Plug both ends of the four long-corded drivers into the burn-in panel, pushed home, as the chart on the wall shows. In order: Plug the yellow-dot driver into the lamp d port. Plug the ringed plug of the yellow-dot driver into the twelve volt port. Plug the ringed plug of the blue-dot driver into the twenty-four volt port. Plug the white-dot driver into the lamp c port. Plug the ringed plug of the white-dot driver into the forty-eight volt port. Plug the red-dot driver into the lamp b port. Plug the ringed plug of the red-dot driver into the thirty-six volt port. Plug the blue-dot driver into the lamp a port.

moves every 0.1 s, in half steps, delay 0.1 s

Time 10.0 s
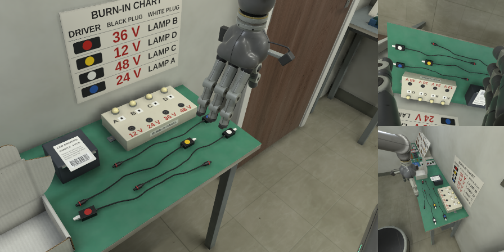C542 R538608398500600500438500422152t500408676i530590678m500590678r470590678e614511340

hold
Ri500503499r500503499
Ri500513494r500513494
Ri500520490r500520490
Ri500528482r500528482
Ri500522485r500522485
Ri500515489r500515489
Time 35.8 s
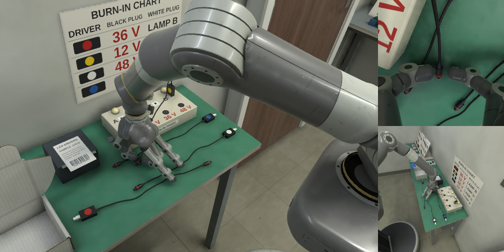C542 R479685410503600499593497463018t500478658i530625657m500519660r470623658e515550348

R500510500
R500508500
hold
hold
Rt500504500m500496500
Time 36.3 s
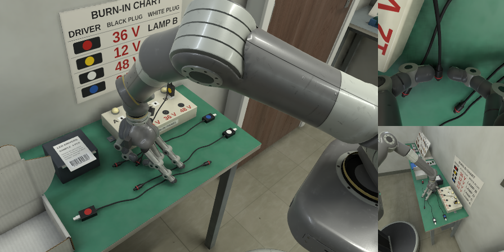C542 R479686410502600499593497463018t500478658i530625657m500519660r470623658e515550349

Rm500495500
Rt500504500m500495500
Rt500504500m500495500
Rt500504500m500495500
Rt500500499m500499499
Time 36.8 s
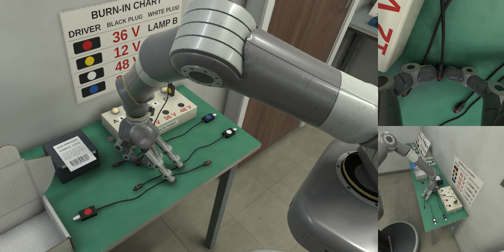C542 R479686410502600499593497463009t500482658i530625657m500514661r470623658e515550349

Rt500502499i500498502m500495498r500499501
Rt500503498i500493506m500494497r500495504
Ri500491508r500492507
R500502500i500491507r500492507
Ri500493505r500492506
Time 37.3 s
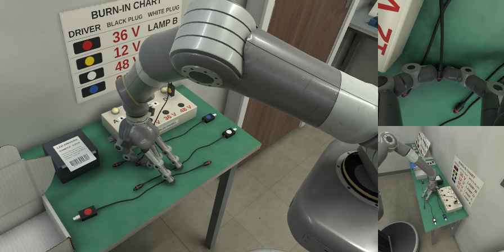C542 R479686410502600499593497463007t500482657i530618663m500513660r470617664e515550349

Ri500494504r500495504
hold
hold
hold
hold
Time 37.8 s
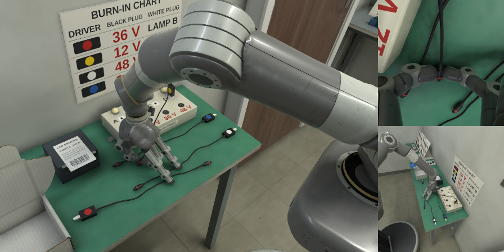C542 R480686410504600498593496463007t500482658i530613666m500513660r470613667e514551348

hold
Ri500497502r500497502
hold
R496500499i500498502r500498501
R496494499501500504500i500499501m500496498
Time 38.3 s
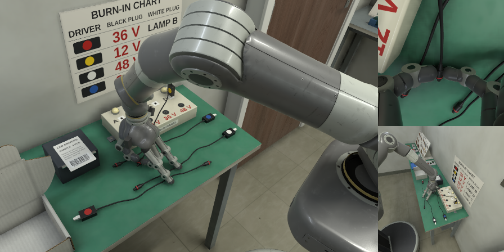C542 R480686410504600498593495463007t500482658i530613667m500513660r470613667e514551348

R496486501r500498501
R498480501t500502499i500502499r500497502
R500472500
R501460498i500503498
R494450500490502503500m500497498
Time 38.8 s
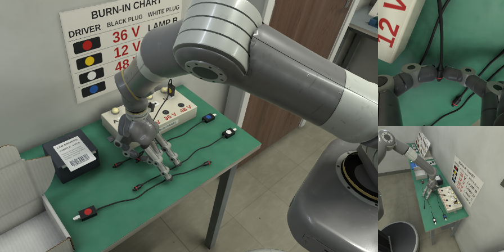C542 R479680410502600499593497463007t500482658i530614666m500513660r470609669e517546347

R480450504474504505500r500501499
R464458521465504508500i500501499
R450470542465502510500
R451486546471502508500
R463502536477502507500
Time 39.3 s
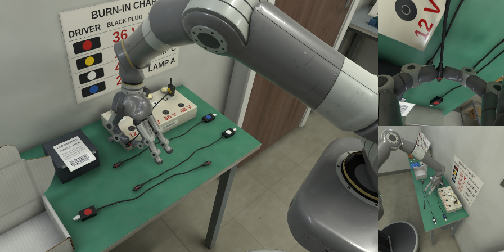C542 R470670416495596474592494462008t500482658i530613667m500513660r470610668e519547367

R477508521485502506500
hold
R498502501
hold
hold
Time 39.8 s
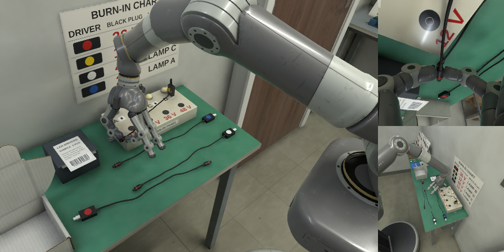C542 R467671418493594468592494461008t500482658i530612667m500513660r470610668e519551374

hold
hold
hold
R500516500
R500530500499500498500
R498532501
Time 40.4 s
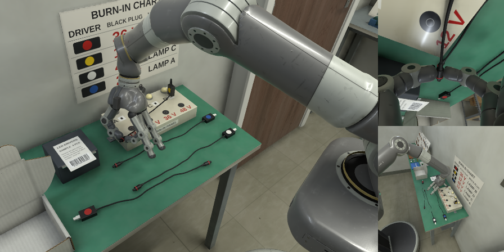C542 R467673418493594468592494461008t500482658i530612667m500513660r470610668e518553374

R501526502
R503520503
R504514507
R506508513
R508504514
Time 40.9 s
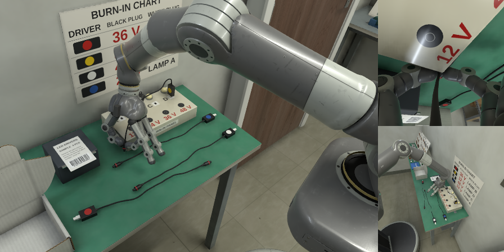C542 R467679419493594467592493461007t500482658i530612667m500512659r470610668e517557376

R507502510
hold
Ri500504497m500498500
hold
Rt500503499m500496499r500501499
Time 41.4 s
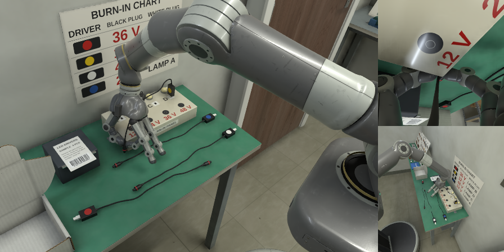C542 R467679420493594467592493462006t500482658i530613667m500511659r470610668e517557376

Rt500507497m500491495r500500499
Rt500511494i500499500m500485491r500496502
R504500505t500512494i500497502m500483490r500492505
R502498501i500495503r500493504
R500494492t500512493i500498501m500482489r500493504
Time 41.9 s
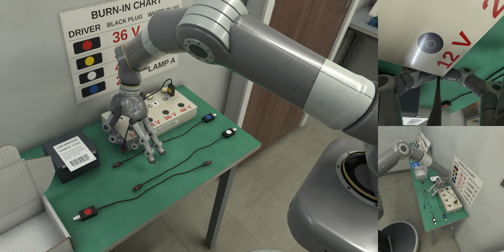C542 R467679420493594467592493462005t500483658i530610669m500511659r470605671e517557376

R495484483t500513493r500492504
R493460483t500512494i500502498m500484491r500493504
R496440493
R502432514506504500500t500512493m500482489
R503436532514506498500t500513492m500481488r500498501e507466473
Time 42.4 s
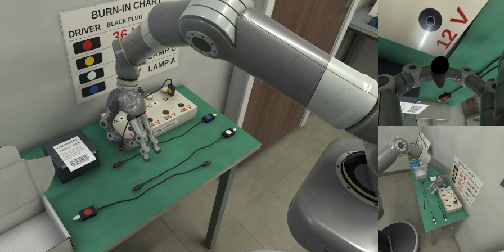C542 R466669418493595468592494461004t500484659i530602674m500511660r470596676e519548372

R505452553522508496500m500480488
R509474568526512495500
R510492564524510495500
R507504546518506497500
R502508522510504497500
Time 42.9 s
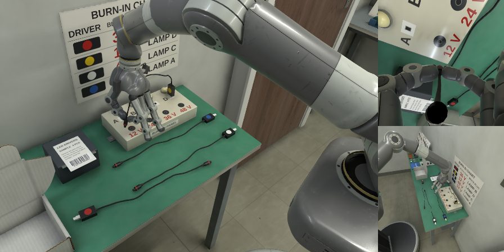C542 R468661433494599488588499453004t500484659i530602674m500511661r470595676e519547367

R500504508504502499500
hold
hold
R502504499511500495500
R504508501520500490500
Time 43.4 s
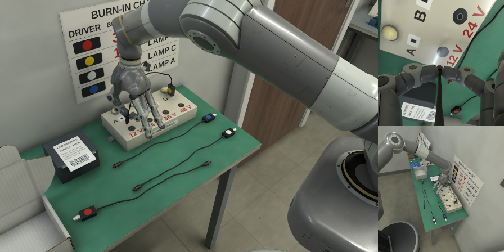C542 R469662436495600492587500451004t500484659i530602674m500511661r470595676e518548365

R506510498523500487500
R506510500525500486500
R507510502525500486500
R504506501523500487500
R502504501516500491500
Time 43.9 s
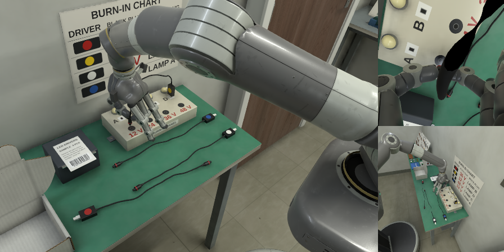C542 R470664436508599513587500451004t500484659i530602674m500511661r470595676e513553351

hold
hold
hold
R502504499
R502510499498500499500
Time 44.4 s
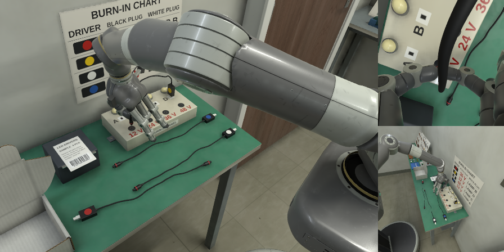C542 R471665437510598518587500451004t500484659i530602674m500511661r470595676e513555349

R502510499
R500508500
R500508500
R500508500
R499508498
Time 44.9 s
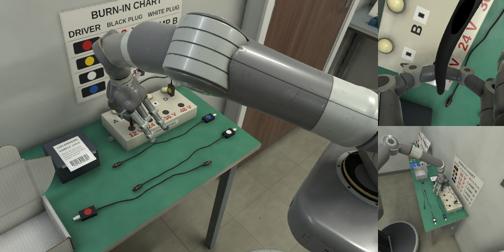C542 R471667436511598517587499451004t500484659i530602674m500511661r470595676e512556350

R499508498
R499510498
R500514500
R502516499
R502520501
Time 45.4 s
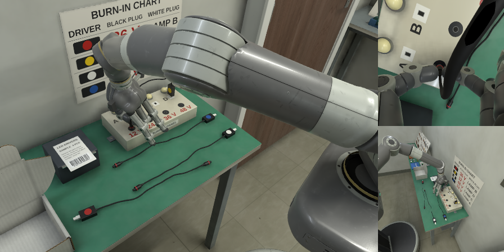C542 R471669436510598517587499451004t500484658i530602674m500511661r470595676e512557351

R502524501
R502526501
hold
hold
hold
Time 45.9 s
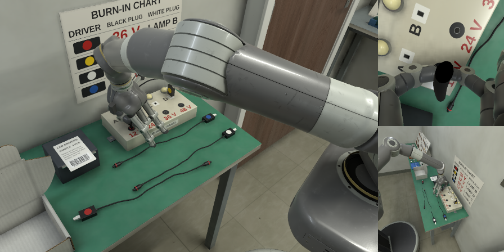C542 R471671437510598518587500451005t500484658i530602674m500512661r470595676e512558351

R501508496
R501500496
R501496498
R501494498
hold
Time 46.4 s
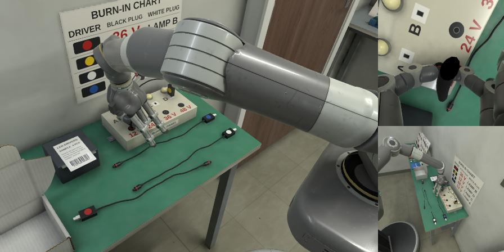C542 R471670437511598517587499451004t500484659i530602674m500511661r470595676e512558351

hold
hold
R500496500
Rt500511494i500505497m500485490
R500500500t500504498i500502499m500494497
R500502500t500499500i500501500m500501500
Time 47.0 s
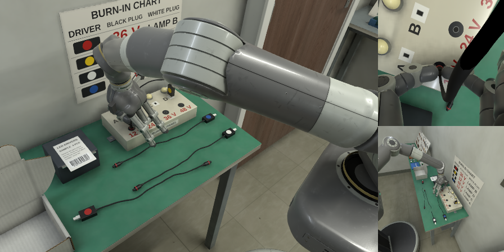C542 R471670436511598517587499451004t500484659i530603673m500511661r470595676e512558351

Rt500497500m500502500
Rt500496500m500504500
Rt500495500i500498501m500505500
R500496500t500494499i500511493m500509499r500515492
R500478500t500496499i500516489m500507499r500517491
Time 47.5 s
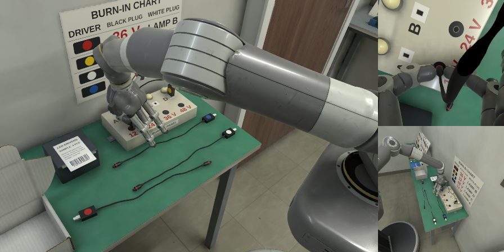C542 R471670436511598517587499451014t500479659i530603673m500516661r470597675e512558351

R500458500499500502500i500516489r500517490
R502438499491500505500i500511491r500515489
R502426501484500509500i500508493r500513490
R501422504482500509500i500505496r500510492
R501426502482500509500t500501500i500508493r500506495
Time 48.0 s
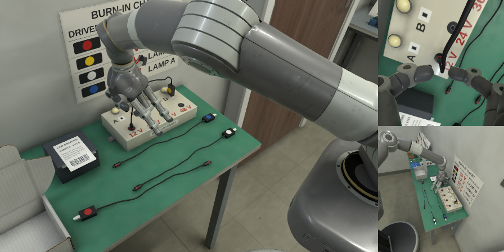C542 R471653436505600508587500452021t500476658i530619662m500521660r470622660e517545355

R500440500484500509500t500501500i500505496
R500456500487500506500i500503497
R500476500i500501499r500501499
hold
R500500500
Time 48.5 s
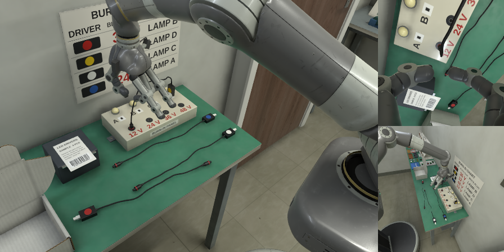C542 R471643436500600500587500452021t500477658i530625657m500521660r470624657e521539359

hold
hold
hold
R503514474498506501500
R506530448498514499500
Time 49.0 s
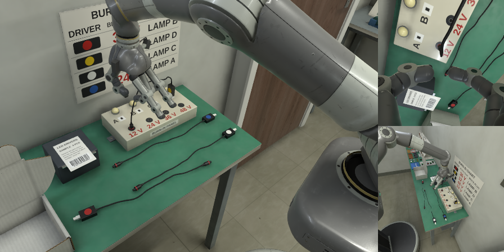C542 R471645434500600499587499450021t500477658i530625657m500521660r470625657e521539358

R509544424499520496500
R510554414499522496500
R502564414499524496500
R492572423497524497500
R473582443497522497500
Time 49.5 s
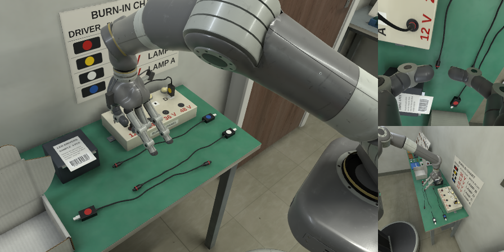C542 R471660412503600497574496433021t500477658i530625657m500521660r470625657e518543343

R461586466497520497500
R465576481498514499500
R476556490498508501500
R489528497
R496508501501502502500
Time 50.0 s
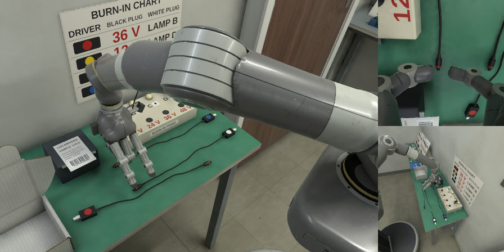C542 R464678407504600495565493425021t500477658i530625657m500521660r470625657e512558343

hold
hold
hold
hold
R499520498501500502500
R499540496503502503500
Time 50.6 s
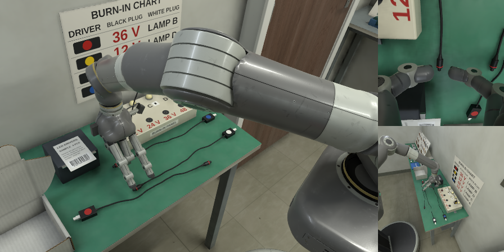C542 R463678407503600495565494424021t500477658i530625657m500521660r470625657e511558342

R499544498
R500532500502502501500
R502518499
hold
Rm500499500
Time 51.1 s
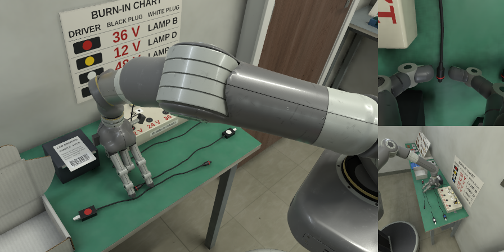C542 R463686407502600497564497423020t500477657i530625657m500521660r470625657e510563342

R500502500t500503501m500495500
Rt500504501
Rm500494500
Rt500504500m500494499
Rt500503500m500494500
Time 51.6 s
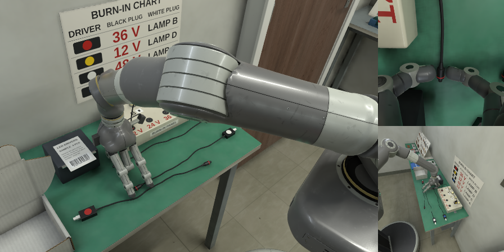C542 R463686407502600497564497423012t500481658i530625657m500516660r470625657e510562342

Rt500503500m500495500
Rt500499500m500499499
Rt500501499i500497503m500497497r500496504
Rt500501498i500493506m500496496r500493506
Rt500503499i500493506m500495498r500493506
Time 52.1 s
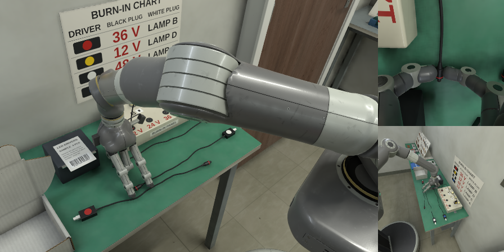C542 R463686407502600497564497423008t500482657i530624658m500512660r470623658e510563342

Ri500492506r500492506
Ri500492506r500492506
Ri500492506r500492506
Ri500492505m500495498r500492505
Rt500503499i500492505r500492505
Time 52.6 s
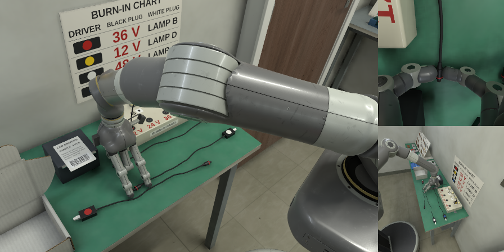C542 R464686406502600497564496423007t500482658i530614666m500512660r470614666e510563342

hold
Ri500492505r500492505
hold
hold
Ri500492505r500492505
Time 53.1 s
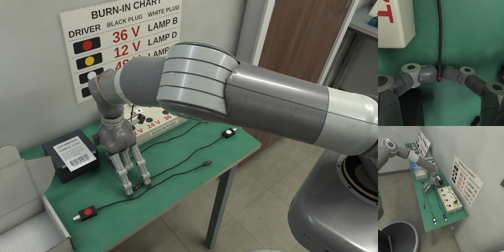C542 R464686406503600496564495423006t500482658i530611668m500511660r470610668e510563342

hold
hold
hold
hold
R499498502
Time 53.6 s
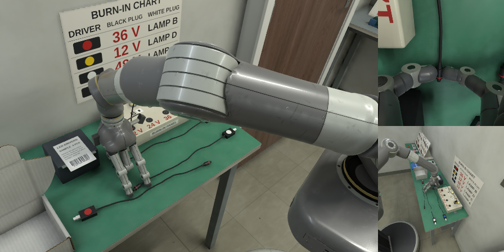C542 R464686406503600496564495423006t500482658i530610668m500511660r470609669e510563343

R499490502r500494504
R497484503i500495503m500496498r500496502
R499478502502498501500i500498501
R502460506499490502500i500501499r500501499
R505446509495478506500i500503498r500503498
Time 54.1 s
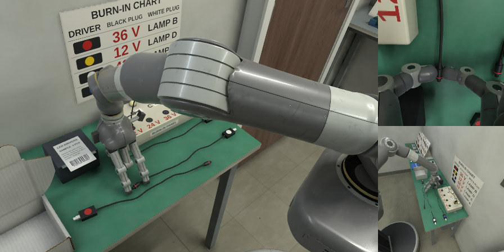C542 R463682407502600497565496424006t500482658i530604672m500512660r470604672e512558342

R509446516492460507500r500503498
R511458522488446508500t500502499i500503498r500503498
R512472526483440507500
R512482526481438506500i500502499r500502499
R512490526480436504500i500502499m500497499r500502499
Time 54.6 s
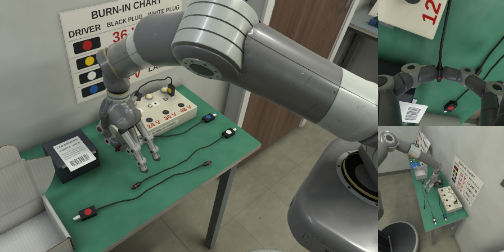C542 R466671411499599486592495461006t500482658i530608669m500512660r470608669e516547357

R510494526482438503500
R511498524482440501500
R511502522482442497500
R508508521486452496500
R506512515491466496500
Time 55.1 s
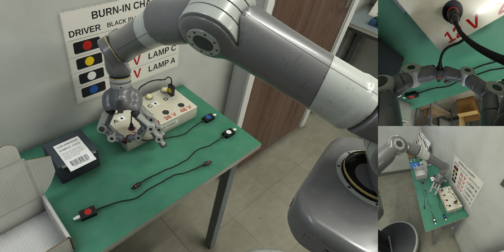C542 R469670418511595472598494518007t500482658i530610668m500512660r470610668e518554375

R504506507494482500500
hold
hold
hold
hold
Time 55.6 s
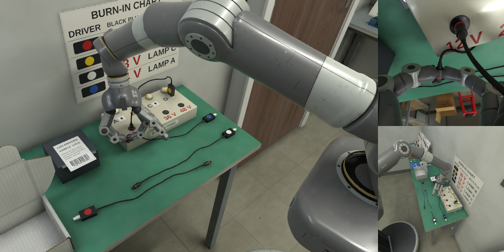C542 R470671419515594470595494530007t500482658i530610668m500512660r470610668e518556377

hold
R502516499502500499500
R502532499
R500536500
R499528502500502500500r500501500
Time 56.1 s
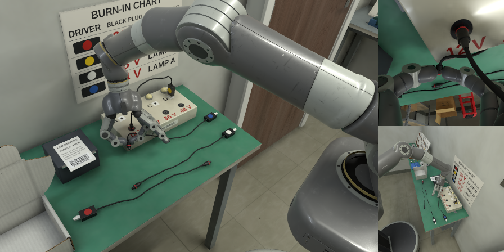C542 R470676419516594471595493530005t500482658i530610668m500511660r470610668e517559377

R499520504t500502499
R500514506
R497506511r500501499
R496502514
hold
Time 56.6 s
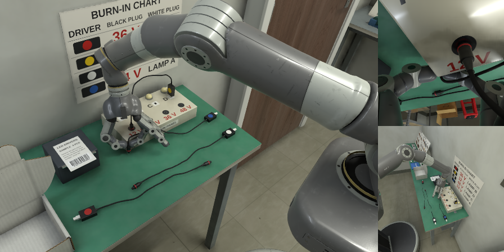C542 R470680420515594471596493529005t500483657i530610668m500511660r470611668e516563379

Rm500497498r500499500
hold
hold
hold
Rt500505498i500501499m500493496r500501500
Rt500509496i500499501m500487492r500499501
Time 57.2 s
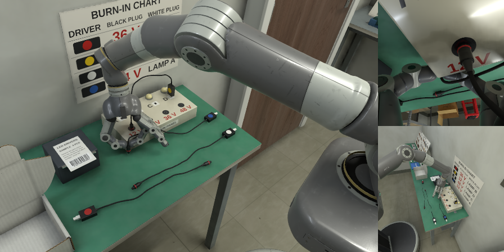C542 R470680420515594471596493528005t500483657i530610668m500511660r470610668e516562379

Ri500496502m500486492r500495503
R502498501t500509495i500494504m500485491r500494504
R504488491t500510495m500484491r500493504
R505474480t500511494i500493504m500483490r500494503
R505444480m500482490
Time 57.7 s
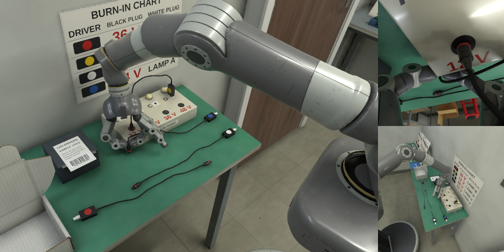C542 R470678419515594471596493528004t500483658i530605671m500511660r470604672e517559377

R504420493500502500500t500512493i500496502m500482489r500495502
R510410520504516501500t500513493i500495502m500481488r500496502
R519412542507534504500
R526416559512548505500t500513492i500495502m500480487r500497502
R529420571514554504500
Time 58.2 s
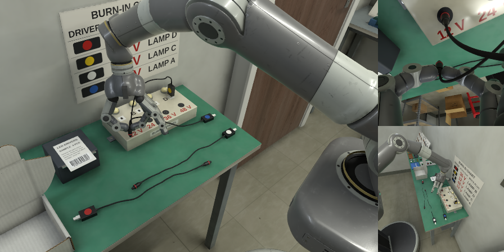C542 R473656424508596474599495511004t500483659i530597675m500511661r470598675e523542374

R528424573516556504500e523458485
R528432573517556501500
R526470569516554499500i500499501r500498501
R524520562514546498500
R514568540510528497500
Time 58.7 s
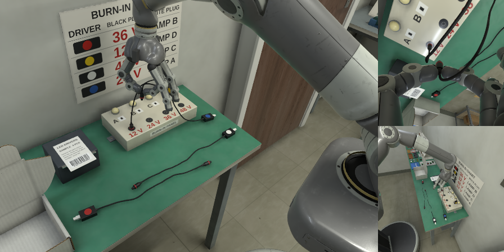C542 R481642443495599488591499459004t500483659i530595676m500511661r470596676e526536371

R504592513504510499500
R501586502
R502564499
R499534498
hold
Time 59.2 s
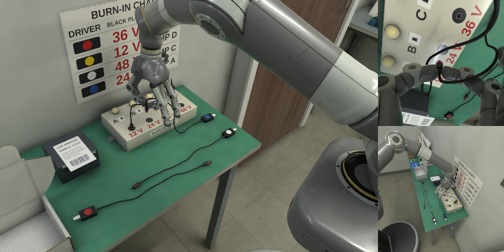C542 R482662447495599490587499451004t500483659i530595676m500511661r470595677e521546374

hold
R502500499
hold
R500500500
hold
R502508501503500497500
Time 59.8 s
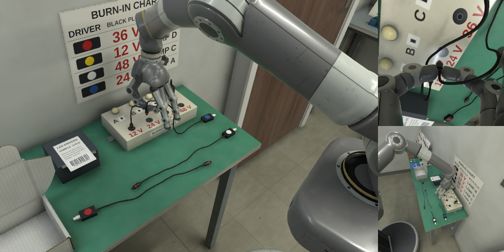C542 R482662447495599491587500452004t500483659i530595676m500511661r470595677e521546374

R507514502507500494500
R509518502508500493500
R507518502508500493500
R504514501
R502510499
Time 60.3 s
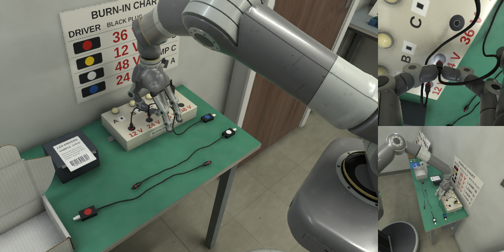C542 R483666447500600497587498451004t500483659i530595676m500511661r470595677e519549371

R502508499
R499508498
R499508498
R499508498
R499510498
